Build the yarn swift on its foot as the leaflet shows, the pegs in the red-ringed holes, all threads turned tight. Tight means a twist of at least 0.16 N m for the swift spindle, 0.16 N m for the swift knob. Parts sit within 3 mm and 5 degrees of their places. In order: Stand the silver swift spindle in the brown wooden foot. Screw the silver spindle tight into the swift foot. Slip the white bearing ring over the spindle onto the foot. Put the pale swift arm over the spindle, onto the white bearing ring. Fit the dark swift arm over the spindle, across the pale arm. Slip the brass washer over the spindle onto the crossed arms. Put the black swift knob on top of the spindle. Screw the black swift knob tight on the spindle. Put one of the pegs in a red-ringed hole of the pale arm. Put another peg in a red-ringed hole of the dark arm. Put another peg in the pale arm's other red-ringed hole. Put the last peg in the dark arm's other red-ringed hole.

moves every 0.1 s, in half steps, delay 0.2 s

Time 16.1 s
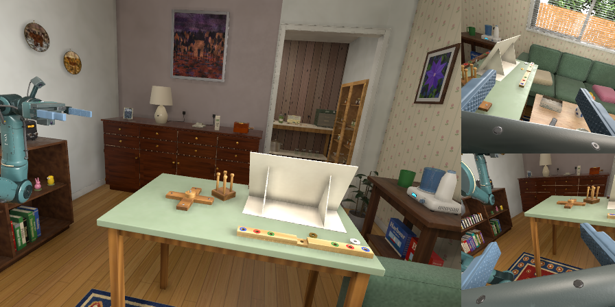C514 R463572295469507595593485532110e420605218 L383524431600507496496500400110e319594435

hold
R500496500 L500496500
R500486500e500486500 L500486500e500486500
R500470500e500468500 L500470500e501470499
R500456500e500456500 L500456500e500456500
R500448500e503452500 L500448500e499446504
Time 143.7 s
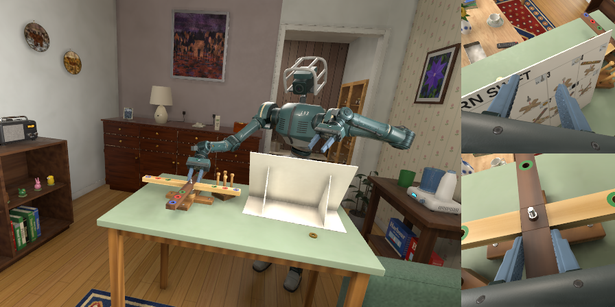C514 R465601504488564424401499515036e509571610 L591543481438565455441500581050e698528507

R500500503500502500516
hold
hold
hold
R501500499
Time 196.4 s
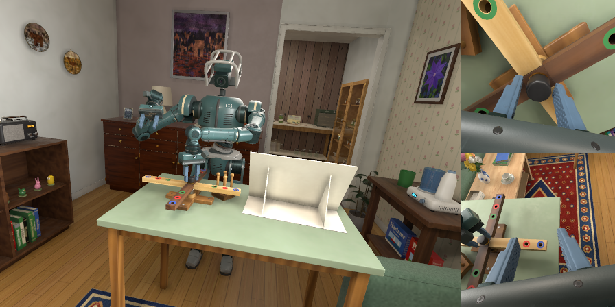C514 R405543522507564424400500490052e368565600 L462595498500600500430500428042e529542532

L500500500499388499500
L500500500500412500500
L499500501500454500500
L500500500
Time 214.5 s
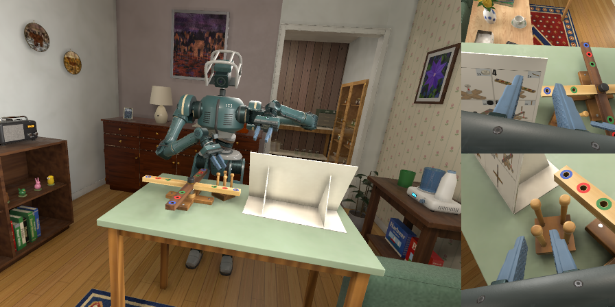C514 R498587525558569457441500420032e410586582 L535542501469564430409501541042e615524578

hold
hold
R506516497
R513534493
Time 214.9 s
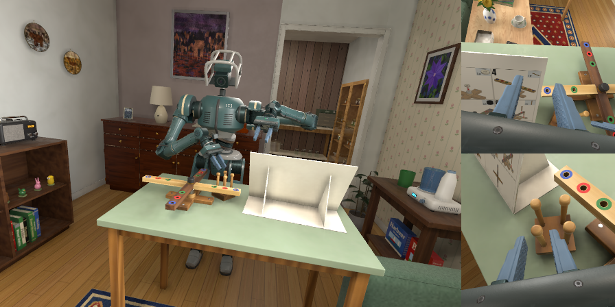C514 R498587525558569457441500420032e410586582 L535543501469564430409501541042e615524578

R517548491501498501500
R518554490
R518558487
R517556488
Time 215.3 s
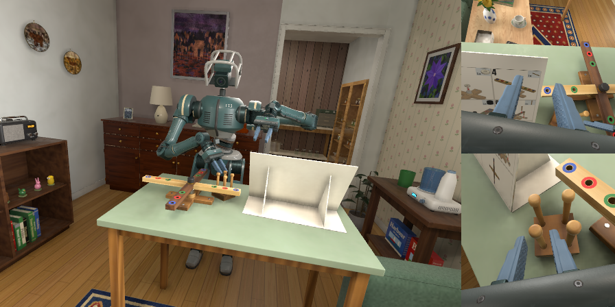C514 R501595524558570458441500419032e411588584 L535543501469564430409501541042e615524578

R514546491
R510534493
R506518497
hold
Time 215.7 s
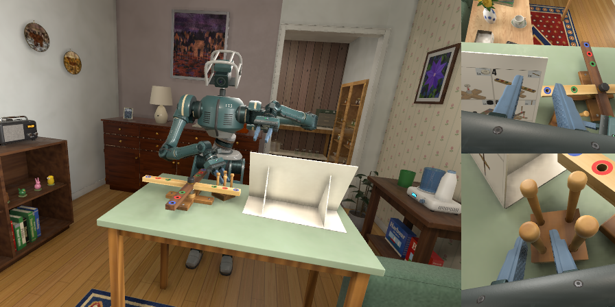C514 R504605521558570458441500419032e413589586 L535543501469564430409501541042e615524578

hold
R500500500
R500500500500500500468
hold
R500500500
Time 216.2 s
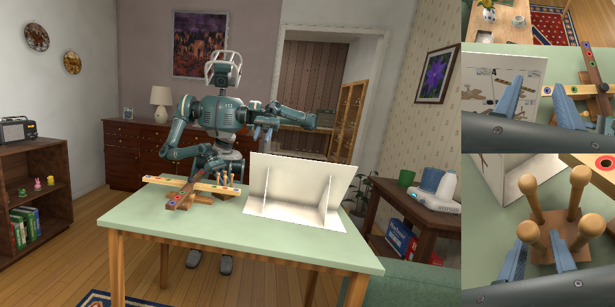C514 R504606521558570458441500419032e414589586 L535543501469564430409501541042e615524578

hold
hold
hold
R500498500
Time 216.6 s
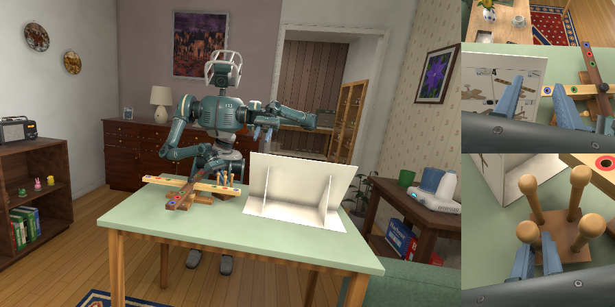C514 R504606521558570458441500419011e414589586 L535543501469564430409501541042e615524578

R500486500
R500468500
R497442503501502499500
R492420509501504499500e508490480
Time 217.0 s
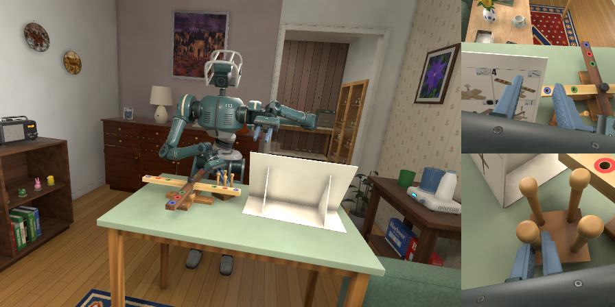C514 R504603521558570458441500419011e414589585 L535543501469564430409501541042e615524578

R477416527500510500500
R459422546500516500500
R435438551501524499500
R413452542501528499500
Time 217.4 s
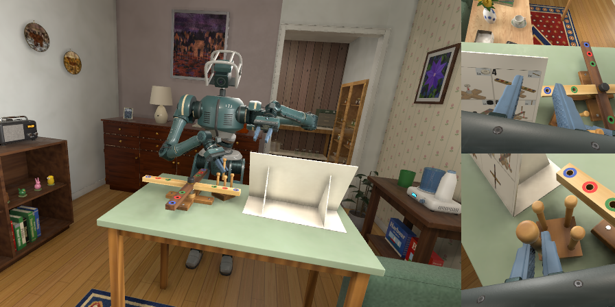C514 R500587527556569454436500423011e413588583 L535543501469564430409501541042e615524578

R397470524501532499500
R388486507503532497500
R385496490503532497500
R385498476500532497500
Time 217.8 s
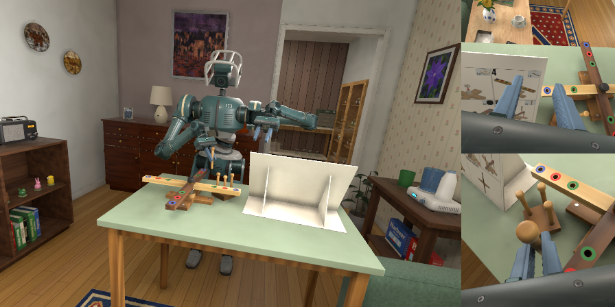C514 R480579533546569444421503439011e402588590 L535543501469564430409501541042e615524578

R389500463499530499500e446490542
R393500453501528499500e456488532
R397500443501528499500
R401500436499526499500
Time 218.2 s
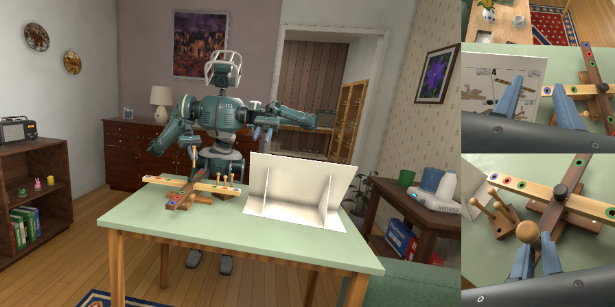C514 R457579526535568436410505457011e391586599 L535543501469564430409501541042e615524578

R403506433499524499500
R408512432500522497500
R416518431500518500500
R425520437500514500500
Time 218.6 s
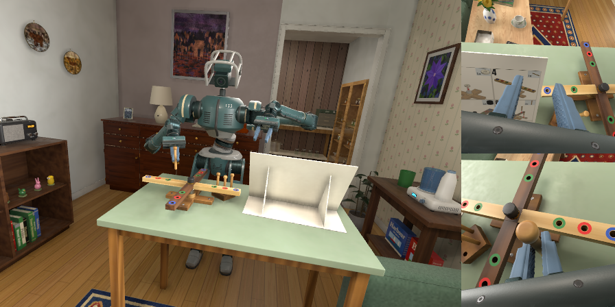C514 R439580515525568431404506471011e386583601 L535543501469564430409501541042e615524578

R442520451
R461516466499504499500
R481508482
R494502494500502500500
